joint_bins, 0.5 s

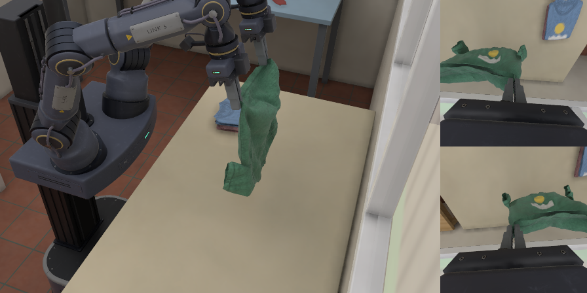R joints -13 28 17 53 -33 94 22, 552 -163 391, 26 -1 -97, 2 100 -1, 4. L joints -29 38 11 44 -32 96 29, 555 41 391, 26 -1 -97, 2 100 0, 3. Torso joints 489. Base. Camera 802 -975 996, -25 71 -65, 94 35 2

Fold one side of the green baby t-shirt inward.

128 129 128 127 128 128 128 15 128 128 128 128 128 128 128 0 128 128 128 128
